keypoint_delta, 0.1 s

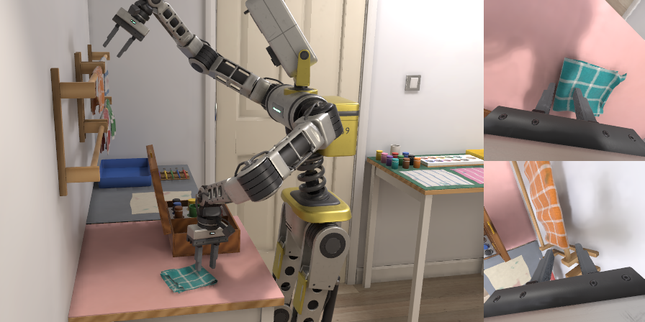R -411 89 1730, -58 79 -19, -77 -61 -16, 42. L -93 678 1400, -7 100 -2, -86 -7 -51, 36. Base. Camera 716, 0 25 97, 100 -2 0

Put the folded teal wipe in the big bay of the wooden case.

R500500500 L501509500499500499499501499 B500500500
